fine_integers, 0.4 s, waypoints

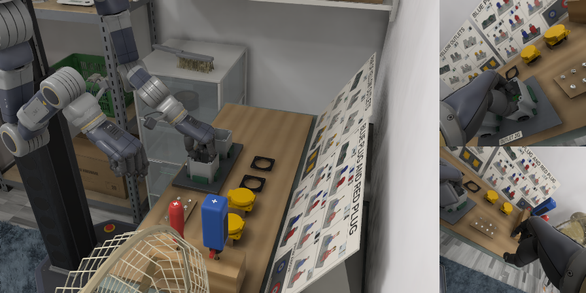R 369 -255 174, 0 0 -100, 100 -1 0, 26, tips 15 18 124, 15 75 125, 6 43 74, -10 41 66, -21 39 60. L 461 -25 68, 13 0 -99, -99 -2 -13, 7, tips 16 -31 124, 15 -62 125, 7 -44 65, -10 -43 58, -21 -41 53. Base. Camera 806 -897 743, -27 79 -55, 95 31 -1
36923,-25456,17372,22315,22099,-5,2605,1489,1808,12449,1516,7511,12512,616,4316,7405,-996,4059,6565,-2143,3871,5981,46129,-2494,6788,-21707,21379,-1517,665,1616,-3147,12416,1530,-6204,12538,654,-4421,6471,-1024,-4255,5806,-2126,-4064,5254,0,0,0

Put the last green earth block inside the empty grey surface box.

36928,-25430,17382,22261,22243,70,2532,1472,1792,12448,1514,7501,12509,614,4334,7331,-999,4064,6567,-2118,3865,5982,46129,-2494,7388,-21670,21283,-1452,2302,1609,-2242,12537,1400,-7520,12652,649,-4416,6477,-1034,-4266,5810,-2123,-4068,5184,46,1,0
